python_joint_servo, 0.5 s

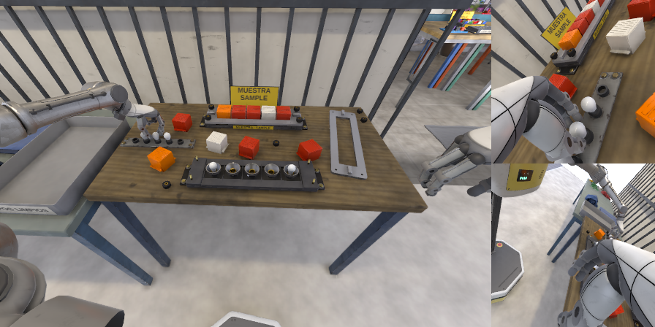R joints 74 105 -57 130 141 -66 -52, 418 -320 1112, 0 0 -100, 0 100 0, 59, tips 12 13 134, 26 88 135, 7 88 135, -11 44 71. L joints 55 75 -62 80 103 -44 -23, 706 497 903, 0 0 -100, -85 53 0, 22, tips 15 -28 134, 26 -67 136, 6 -66 135, -11 -43 71. Torso joints 709. Base. Head 11 46. Camera 134 15 1408, 68 13 -72, 18 -98 0
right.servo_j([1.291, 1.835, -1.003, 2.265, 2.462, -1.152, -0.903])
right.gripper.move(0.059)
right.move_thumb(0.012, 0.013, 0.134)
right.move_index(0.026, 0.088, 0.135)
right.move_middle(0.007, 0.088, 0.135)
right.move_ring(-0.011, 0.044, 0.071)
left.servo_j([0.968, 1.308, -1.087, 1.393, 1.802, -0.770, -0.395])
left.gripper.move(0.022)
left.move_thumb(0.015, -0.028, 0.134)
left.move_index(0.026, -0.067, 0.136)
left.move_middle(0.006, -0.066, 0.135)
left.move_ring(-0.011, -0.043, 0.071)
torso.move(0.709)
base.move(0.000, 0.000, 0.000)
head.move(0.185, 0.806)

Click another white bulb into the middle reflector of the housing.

right.move_thumb(0.012, 0.012, 0.134)
right.move_ring(-0.011, 0.043, 0.071)
left.servo_j([0.980, 1.319, -1.081, 1.403, 1.803, -0.788, -0.385])
left.gripper.move(0.003)
left.move_thumb(0.018, -0.057, 0.125)
left.move_index(0.024, -0.053, 0.131)
left.move_middle(0.006, -0.057, 0.130)
left.move_ring(-0.011, -0.043, 0.066)
